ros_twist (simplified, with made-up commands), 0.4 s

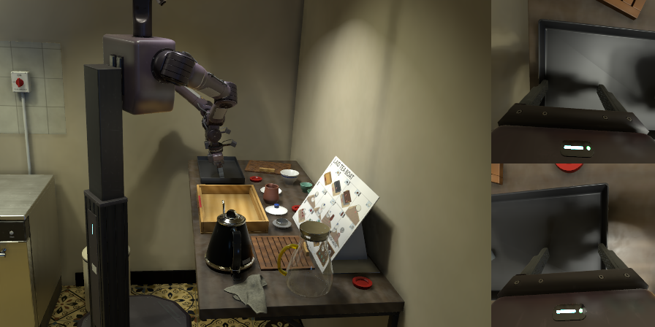R 487 52 877, 20 -8 -98, -49 -87 -2, 97. L 603 251 873, 17 -13 -98, -51 -86 2, 98. Base. Camera -798 -1666 1640, 61 73 -31, 78 -63 6

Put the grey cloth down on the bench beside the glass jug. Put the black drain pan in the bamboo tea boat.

right_twist: {linear: {x: -0.013, y: -0.019, z: 0.141}, angular: {x: 0.00, y: 0.00, z: 0.00}}
right_gripper: {position: 0.100}
left_twist: {linear: {x: -0.011, y: -0.018, z: 0.140}, angular: {x: 0.00, y: 0.01, z: 0.01}}
left_gripper: {position: 0.100}
cmd_vel: {linear: {x: 0.000, y: 0.000}, angular: {z: 0.000}}
